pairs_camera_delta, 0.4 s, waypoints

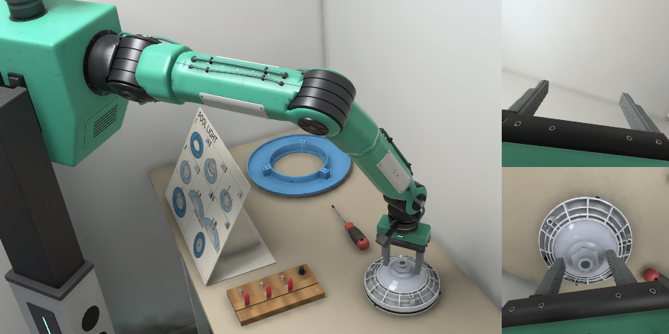R 353 226 1556, 11 81 58, -87 -20 44, 65. L -213 -264 1788, 92 -37 -10, 37 75 55, 110. Base. Camera 1202, -10 -81 -58

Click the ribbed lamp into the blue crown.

R: position x=+0 y=+1 z=+1 grip=-16 | L: position x=+0 y=+0 z=+0 | base forward=+0 left=+0 turn_left=+0.0
